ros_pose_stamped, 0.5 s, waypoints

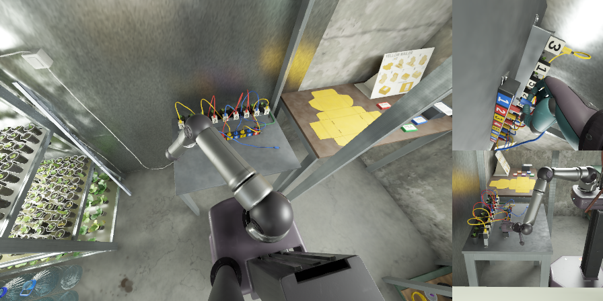R 628 155 67, 17 -93 -32, 98 18 -1, 1, tips 19 35 106, 18 57 108, 6 46 62, -10 44 55, -23 42 51. Base. Head -12 58. Camera 10 141 856, 52 -12 -85, -21 -98 0
pose: {position: {x: 0.6278, y: 0.1553, z: 0.0670}, orientation: {x: 0.516, y: 0.626, z: -0.378, w: 0.446}}
gripper: {position: 0.0014}
thumb: {thumb_x: 0.0188, thumb_y: 0.0348, thumb_z: 0.1063}
index: {index_x: 0.0185, index_y: 0.0566, index_z: 0.1079}
middle: {middle_x: 0.0063, middle_y: 0.0459, middle_z: 0.0621}
ring: {ring_x: -0.0103, ring_y: 0.0438, ring_z: 0.0553}
little: {little_x: -0.0226, little_y: 0.0418, little_z: 0.0505}
base: {forward: 0.0000, left: 0.0000, turn_left: 0.000}
head: {pan: -0.217, tilt: 1.013}

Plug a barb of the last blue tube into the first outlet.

pose: {position: {x: 0.6279, y: 0.1552, z: 0.0561}, orientation: {x: 0.515, y: 0.627, z: -0.380, w: 0.444}}
gripper: {position: 0.0000}
thumb: {thumb_x: 0.0200, thumb_y: 0.0478, thumb_z: 0.0997}
index: {index_x: 0.0216, index_y: 0.0428, index_z: 0.0997}
middle: {middle_x: 0.0063, middle_y: 0.0459, middle_z: 0.0622}
ring: {ring_x: -0.0110, ring_y: 0.0435, ring_z: 0.0549}
little: {little_x: -0.0222, little_y: 0.0418, little_z: 0.0506}
base: {forward: -0.0001, left: 0.0001, turn_left: 0.000}
